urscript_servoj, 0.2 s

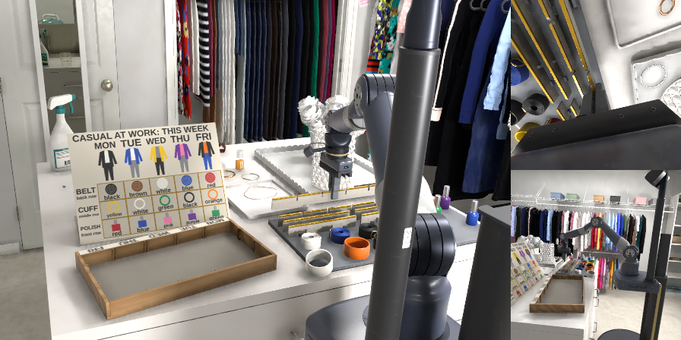R joints 17 59 51 0 70 -107, 637 -178 981, 0 0 -100, 100 -1 0, 3. Torso joints 580. Base. Camera -624 626 1592, 86 -37 -34, -39 -92 3
servoj([0.2984, 1.0325, 0.8840, -0.0034, 1.2275, -1.8605])
rq_move(247)
set_torso([0.580])
set_base([0.000, 0.000, 0.0000])

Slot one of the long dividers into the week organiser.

servoj([0.2453, 0.9733, 0.9468, -0.0037, 1.2268, -1.8163])
rq_move(255)
set_base([0.000, 0.000, -0.0001])
